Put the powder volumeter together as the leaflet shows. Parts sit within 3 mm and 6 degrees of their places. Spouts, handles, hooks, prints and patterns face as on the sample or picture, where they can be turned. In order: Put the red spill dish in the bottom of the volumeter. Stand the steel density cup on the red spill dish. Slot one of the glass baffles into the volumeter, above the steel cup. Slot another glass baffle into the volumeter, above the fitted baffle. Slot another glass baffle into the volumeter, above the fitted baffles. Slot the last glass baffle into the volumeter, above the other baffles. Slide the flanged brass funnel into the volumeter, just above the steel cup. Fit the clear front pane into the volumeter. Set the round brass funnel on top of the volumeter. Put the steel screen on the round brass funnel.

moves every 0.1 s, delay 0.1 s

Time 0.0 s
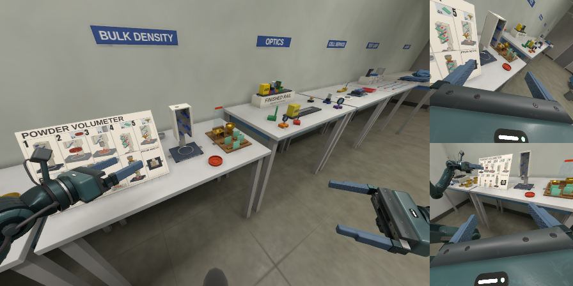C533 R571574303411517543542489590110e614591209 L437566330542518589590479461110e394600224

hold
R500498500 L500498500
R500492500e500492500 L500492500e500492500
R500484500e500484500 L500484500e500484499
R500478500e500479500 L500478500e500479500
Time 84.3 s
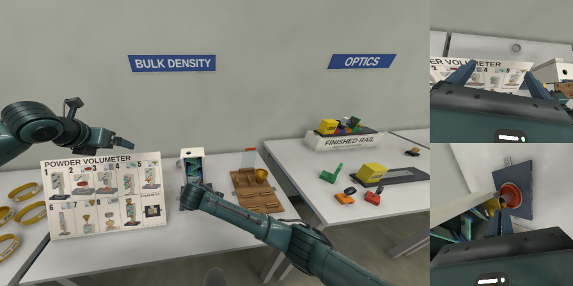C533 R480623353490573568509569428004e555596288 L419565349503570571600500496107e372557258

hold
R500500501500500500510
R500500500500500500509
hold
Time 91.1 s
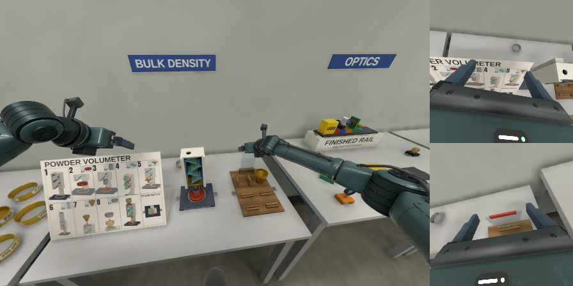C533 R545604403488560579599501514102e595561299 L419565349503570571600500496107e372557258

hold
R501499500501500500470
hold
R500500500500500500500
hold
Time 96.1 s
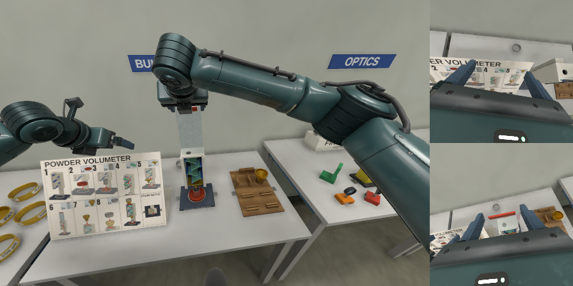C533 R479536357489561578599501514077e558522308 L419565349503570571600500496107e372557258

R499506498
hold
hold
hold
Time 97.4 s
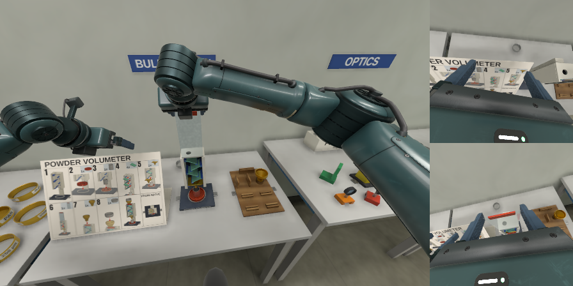C533 R479539357487561578599502515077e559524309 L419565349503570571600500496107e372557258

hold
R500500500
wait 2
R500506500
R500514500
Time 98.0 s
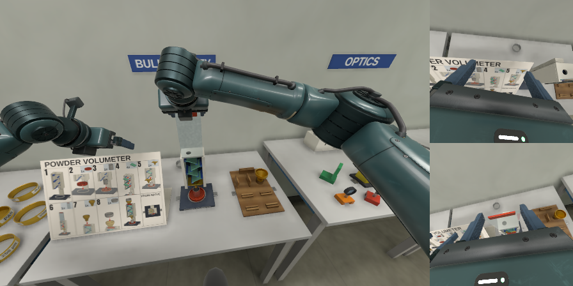C533 R479540357487561578599502515077e559524309 L419565349503570571600500496107e372557258

R500524500
R500531500
R500535500
R501535500
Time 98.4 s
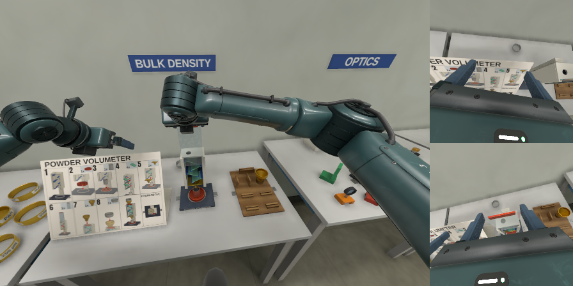C533 R479551357487561578599502515077e560529310 L419565349503570571600500496107e372557258

R500535499
R500535499
R500535500
R500534500
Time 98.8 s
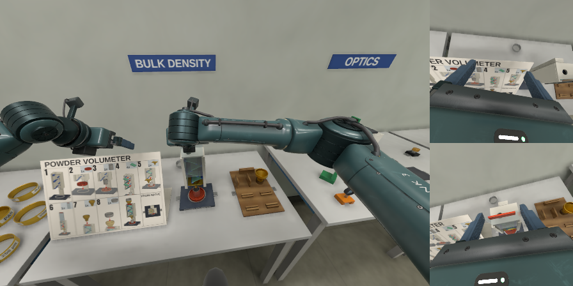C533 R479566357488561578599502514077e561537310 L419565349503570571600500496107e372557258

R500529500
R500522499
R500515499
R500509500
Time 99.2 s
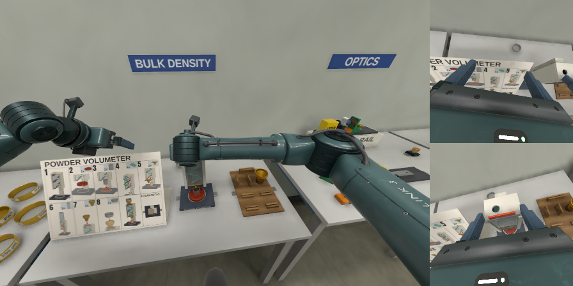C533 R479578357487561578599502514077e561544311 L419565349503570571600500496107e372557258

R500505500
hold
hold
R500501500500500500513
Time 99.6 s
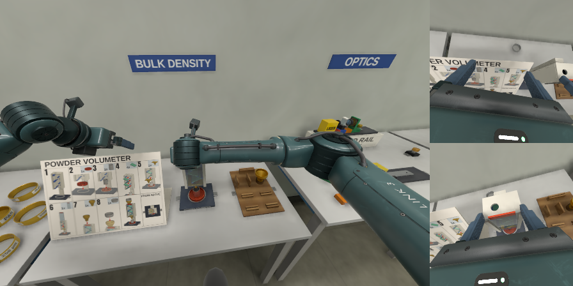C533 R479579357488561578599502514077e561545311 L419565349503570571600500496107e372557258

hold
hold
hold
R501497499
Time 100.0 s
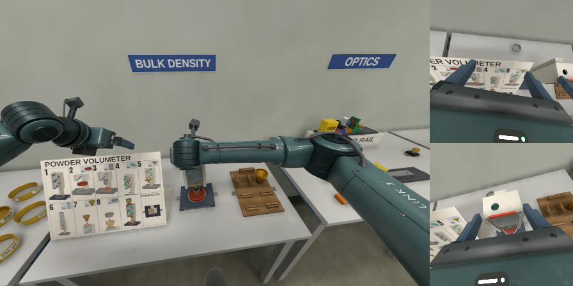C533 R479579357488561578599502514090e561545311 L419565349503570571600500496107e372557258

R502491495
R506489491
R513493487499501500500
R524504486498502500500
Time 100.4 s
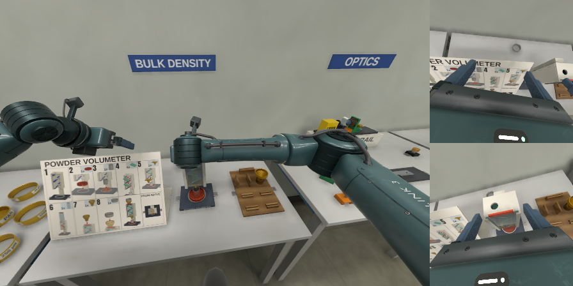C533 R482576353488561578599502514090e564543311 L420565349503570571600500496107e372557258

R536515487498502500500
R545525491497503499500
R548529497497503499500e542509490
R547530504497503500500
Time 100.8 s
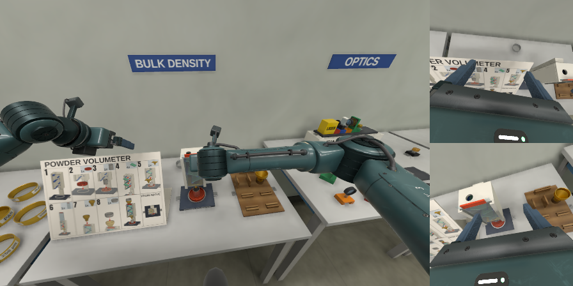C533 R497583349491564577599502510090e575546309 L419565349503570571600500496107e372557258

R547530510497503500500
R546530515497503499500
R544529519497503499500
R543529522497503500500
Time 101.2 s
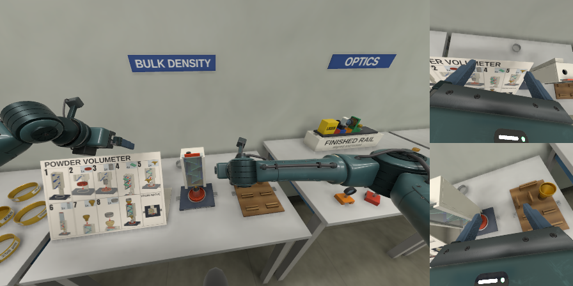C533 R517596354495567574600501506090e592551303 L419565349503570571600500496107e372557258

R542528525497503500500
R541528527498504499500
R540528527497504499500
R540527527497503500500
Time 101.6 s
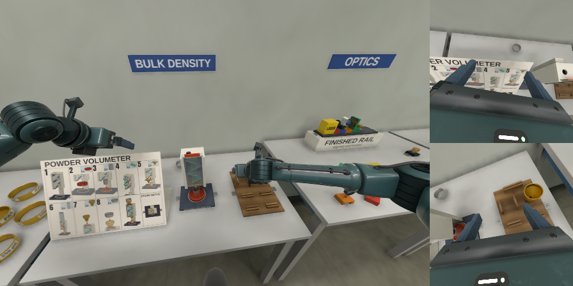C533 R534609366499570572600501501090e602554297 L419565349503570571600500496107e372557258

R541527527497503500500
R541528524497504499500
R539527521498504499500
R532523517498503500500
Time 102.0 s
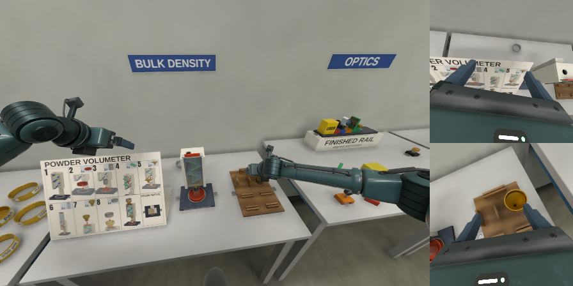C533 R552621377503573568600500496090e605557294 L419565349503570571600500496107e372557258

R523516511
R512509505499501500500
R505503501
hold
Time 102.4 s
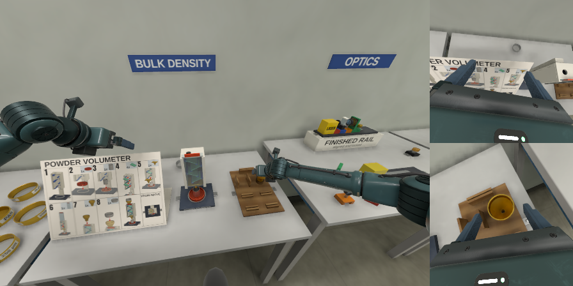C533 R560627381504574567600500493090e605559293 L419565349503570571600500496107e372557258

hold
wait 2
R499503504
R499506508
R499511510
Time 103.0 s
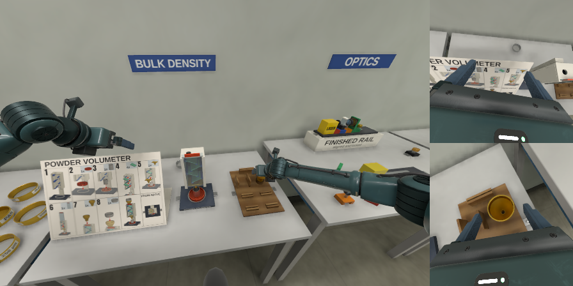C533 R560628382504574567600500493090e605559293 L419565349503570571600500496107e372557258

R500513511
R501512510
R501508508
R500504504
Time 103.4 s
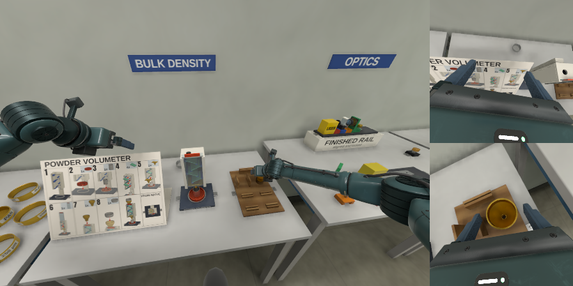C533 R560633387504574567600500493090e601562295 L419565349503570571600500496107e372557258

hold
hold
R500500500500500500465
hold
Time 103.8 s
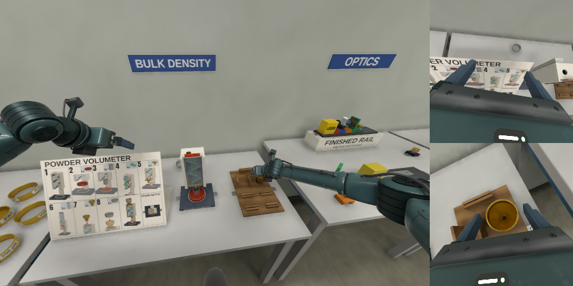C533 R560633387504574567600500493090e600563296 L419565349503570571600500496107e372557258

hold
hold
hold
hold
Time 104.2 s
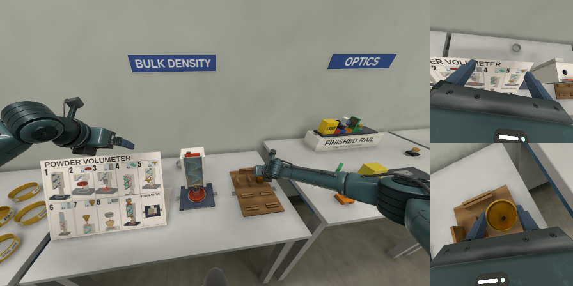C533 R560633387504574567600500493063e600563296 L419565349503570571600500496107e372557258

R500499500
R500493500
R499485500500500500490
R494476499500499500500e504484502
R486470497500498500500e504482502
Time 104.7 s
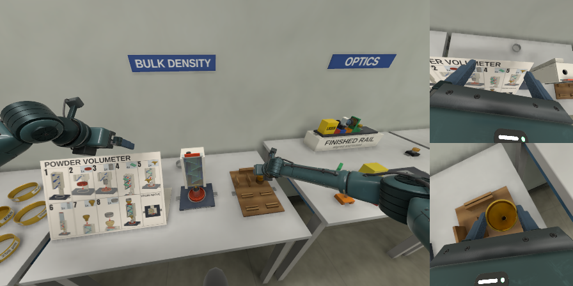C533 R560629387504575567600500493062e601559296 L419565349503570571600500496107e372557258

R475466494500496500500
R466464491500495500500
R462463490500495500500
R461463490500495500500
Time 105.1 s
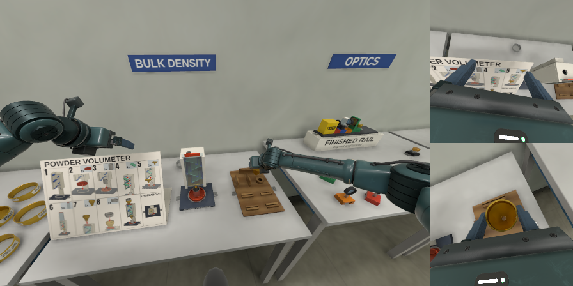C533 R550616385501574567600500498062e601554297 L419565349503570571600500496107e372557258

R460463490500494500500
R460463490500494500500
R461462490500494500500
R462462489500494500500
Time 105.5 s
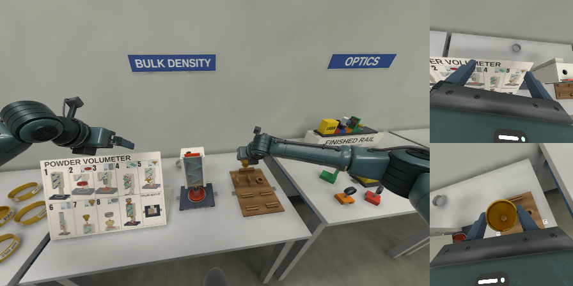C533 R533600380496574567600500507062e597547301 L419565349503570571600500496107e372557258

R462462489500494500500
R462462490500494500500
R461462490500495500500e479477508
R461462490500495500500
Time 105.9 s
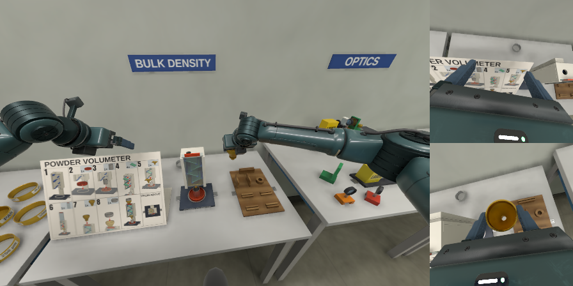C533 R517584375490574566599500516062e589540304 L419565349503570571600500496107e372557258

R461464489500494500500
R459467488500494501500
R454473488500494501500
R451482488500494500500
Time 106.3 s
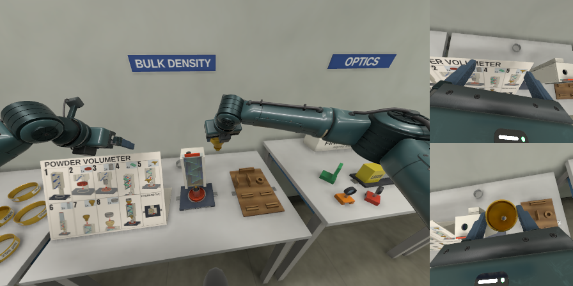C533 R500568370484574565597500524062e579531307 L419565349503570571600500496107e372557258

R451495488501494500500
R455504489501495500500
R467508492500496500500
R480507496
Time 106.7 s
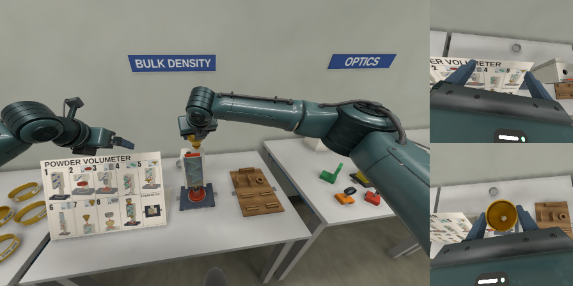C533 R479565364479574564595500532062e563529309 L419565349503570571600500496107e372557258

R491503499500499501500
R497501499
hold
hold
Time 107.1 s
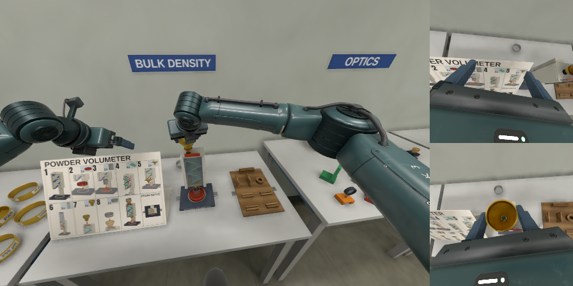C533 R474567363477574563594500534062e559531310 L420565349503570571600500496107e372557258

hold
R500500500
R500502500
R500504500
R499505499
R499505499
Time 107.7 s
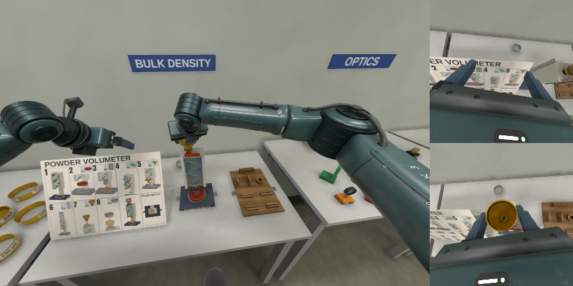C533 R474568363477574563594500534062e559531310 L419565349503570571600500496107e372557258

R500505500
R500505500
R501505500
R500505500
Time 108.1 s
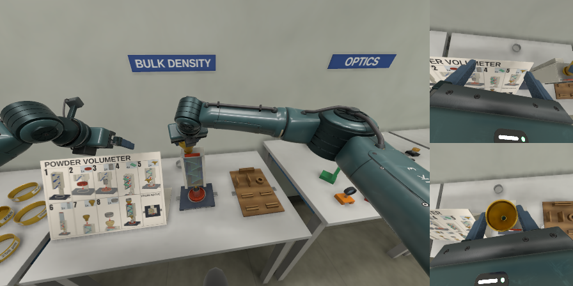C533 R474570363477574563594500534062e559532310 L419565349503570571600500496107e372557258

R500504500
R500503500
hold
hold
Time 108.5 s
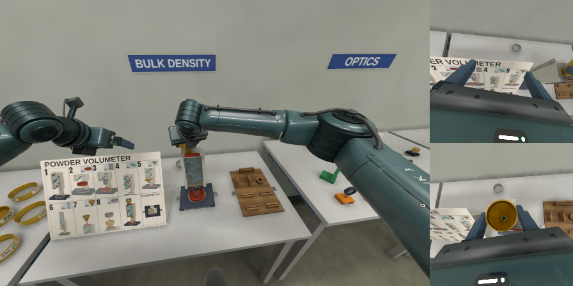C533 R474572363477574563594500534062e559533310 L419565349503570571600500496107e372557258

R500501500500500500517
hold
hold
hold
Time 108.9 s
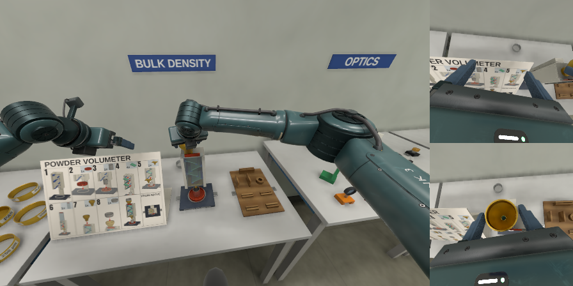C533 R474572363477574563594500534076e559533310 L419565349503570571600500496107e372557258

hold
hold
R501498497
R503494492
R508489486
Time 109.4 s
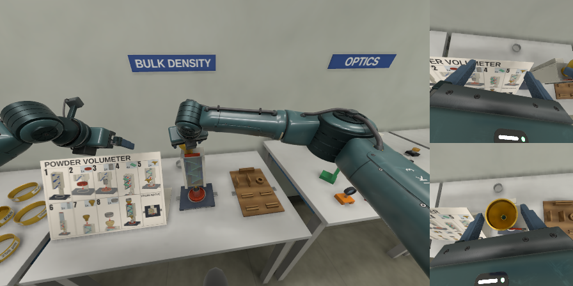C533 R474571362477574563594500534079e559533310 L419565349503570571600500496107e372557258

R514485481e516485497
R524484480500502500500e524487496
R538486484499503499500e535491494
R549490489499504500500e543494491
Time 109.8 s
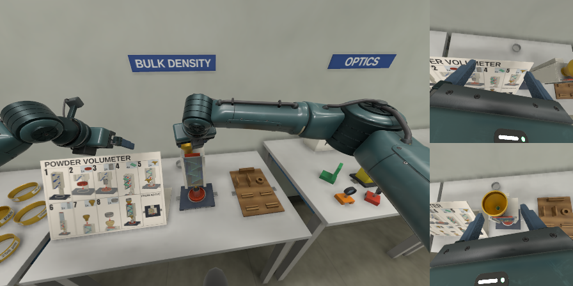C533 R482565355478574564595500532079e567528309 L420565349503570571600500496107e372557258

R553491493500505500500
R554492493500506500500
R554493493499507500500
R554493493499509500500
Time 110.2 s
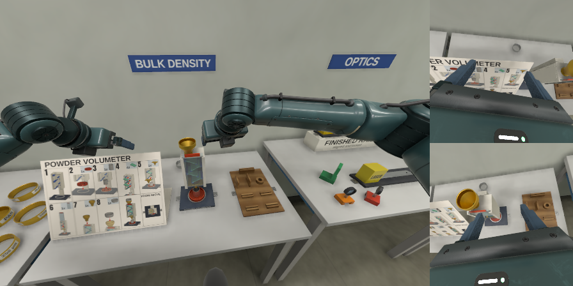C533 R505561351483574565597500525079e586527304 L419565349503570571600500496107e372557258

R554492493500510500500
R553492493500510499500
R551493494499511499500
R541494495499510500510
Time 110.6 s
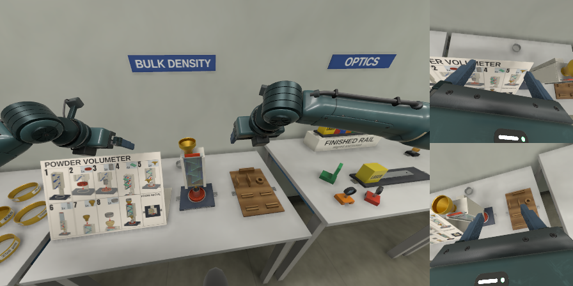C533 R528558348492574567599500511079e603527295 L419565349503570571600500496107e372557258

R528496497500507500500
R515498498500504499500
R506499499
R501500500
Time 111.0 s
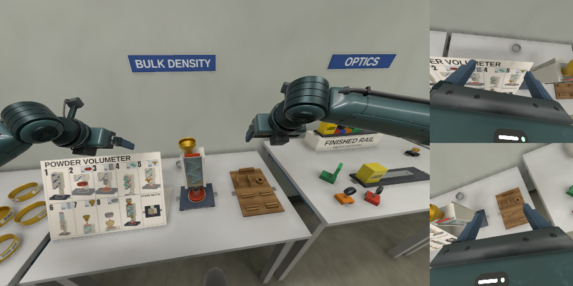C533 R538557347499574567600500502089e610527289 L419565349503570571600500496107e372557258

hold
hold
R500500500 B500499502
B500497508
B500495517
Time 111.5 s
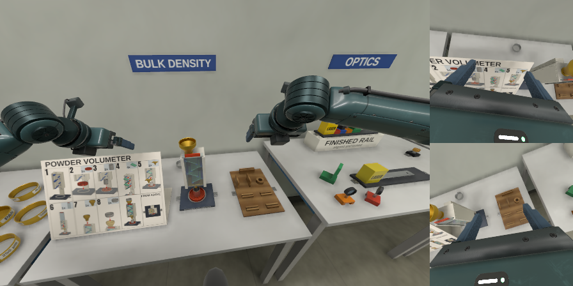C533 R539557347499574567600500502089e610527289 L420565349503570571600500496107e372557259

B500492526
B500488534
B500485542
B501483550
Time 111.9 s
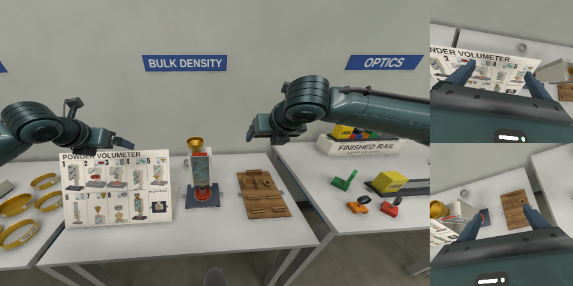C533 R539557347499574567600500502089e611527287 L420565349503570571600500496107e372557260

B501481557
B501479563
B501477569
B501475573
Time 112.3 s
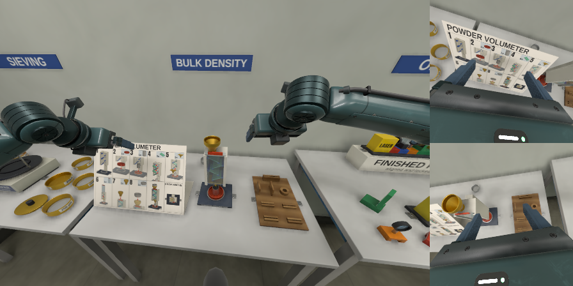C533 R539557347499574567600500502089e611527286 L419565349503570571600500496107e372557262

B501474577
B501473580
B502473582
B502472582
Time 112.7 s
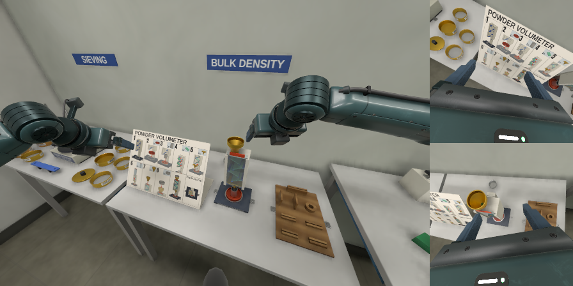C533 R539557347499574567600500502089e611527286 L419565349503570571600500496107e372557262

B502472582
B501473581
B501474580
B502475577
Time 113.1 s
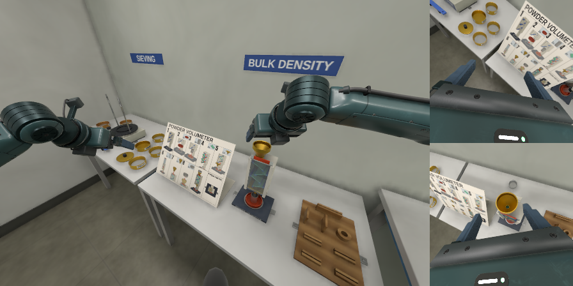C533 R539557347499574567600500502089e611527286 L419565349503570571600500496107e372557262

B502475572
B501477567
B500479562
B501482556
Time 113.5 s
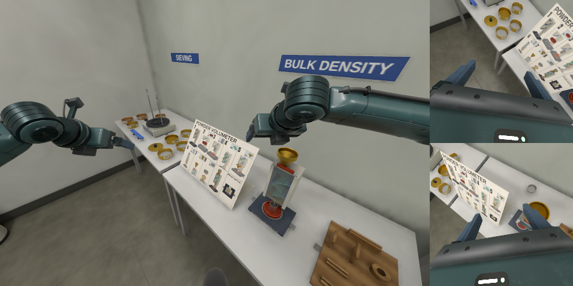C533 R539557347499574567600500502089e611527287 L419565349503570571600500496107e372557261

B501484549
B500486541
B500489532
B500492524
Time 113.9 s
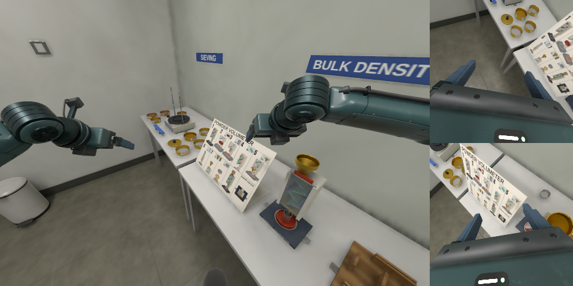C533 R539557347499574567600500502089e610527288 L419565349503570571600500496107e372557260

B500495516
hold
hold
hold
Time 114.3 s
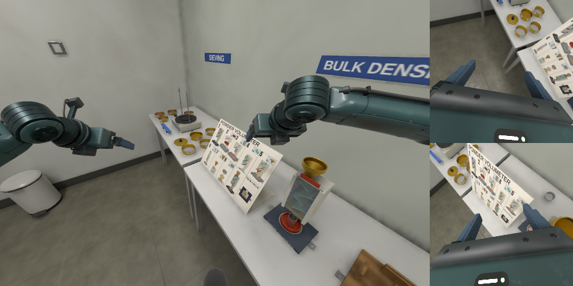C533 R539557347499574567600500502089e610527289 L419565349503570571600500496107e372557258

hold
hold
R505501504
R512503509
R523506517500501500500
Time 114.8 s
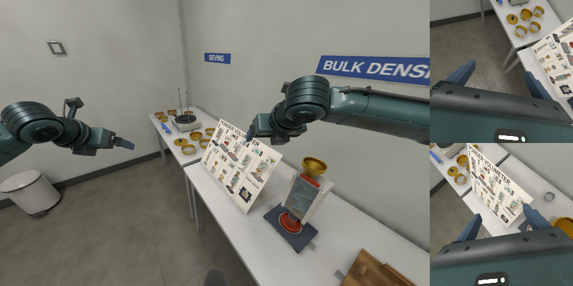C533 R540557348499574567600500502089e612528288 L420565349503570571600500496107e372557258

R533509524
R539513528500501500500
R541516528500501500500
R542518527500501500500
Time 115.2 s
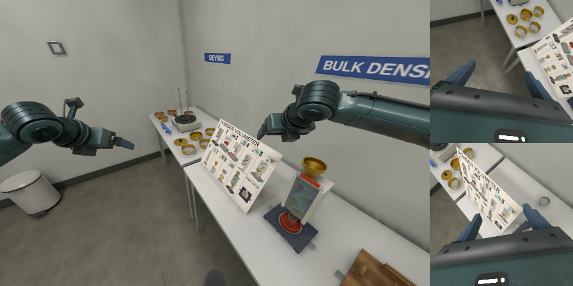C533 R552560357500575567600500501089e616532284 L420565349503570571600500496107e372557258

R542519527500502500500
R541522525
R540524524501501500500
R540527522501501500500
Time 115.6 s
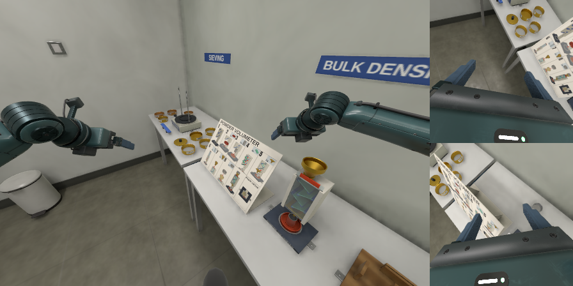C533 R570569369501575566600500499089e621537279 L419565349503570571600500496107e372557258

R539529520500501500500e504507494
R538532518500502500500
R536533516
R534537513
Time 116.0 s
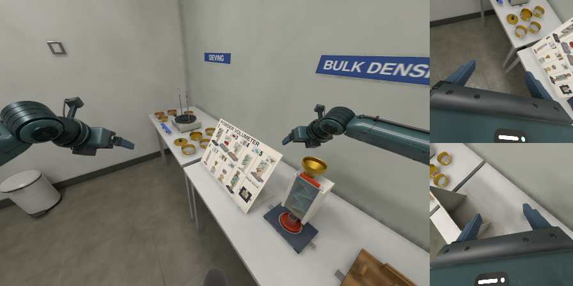C533 R588583379502575567600500497089e623542276 L419565349503570571600500496107e372557258

R533540511500501500500
R531542508500502500500
R528544505
R525545502501501500500
